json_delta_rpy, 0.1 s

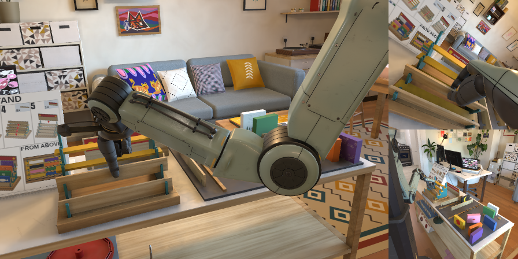R 639 -140 108, 4 -8 -100, 45 -89 9, 0, tips 19 47 148, 22 67 150, 8 54 76, -13 52 68. Base. Camera 277 491 469, 21 -91 -35, -98 -22 -4

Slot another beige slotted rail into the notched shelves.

{"arm": {"position": {"x": 0.1, "y": 0.0, "z": -3.4}}}
